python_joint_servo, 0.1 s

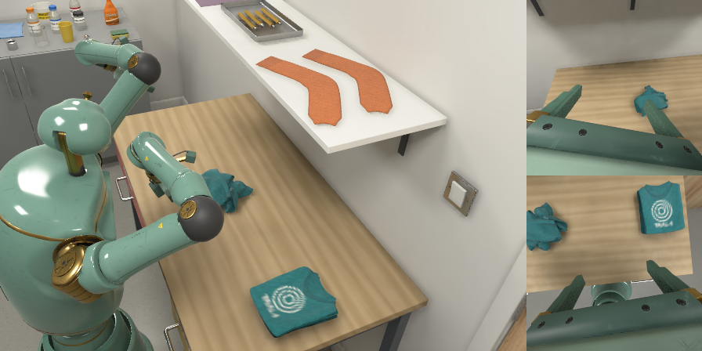R joints 134 18 -83 128 -113 113 -120, 356 -33 281, 37 0 -93, 21 -97 8, 110. L joints 146 0 74 123 36 145 -13, 347 519 389, 85 0 -53, -13 -97 -21, 110. Torso joints 241. Base. Camera 242 -995 1142, 26 74 -62, 95 -31 3
right.servo_j([2.344, 0.321, -1.442, 2.230, -1.971, 1.969, -2.090])
right.gripper.move(0.110)
left.servo_j([2.543, 0.009, 1.289, 2.141, 0.630, 2.530, -0.222])
left.gripper.move(0.110)
torso.move(0.241)
base.move(0.000, 0.000, 0.000)

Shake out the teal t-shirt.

right.servo_j([2.344, 0.318, -1.443, 2.228, -1.971, 1.970, -2.090])
left.servo_j([2.543, 0.011, 1.290, 2.139, 0.631, 2.530, -0.222])
base.move(-0.007, 0.046, 0.020)
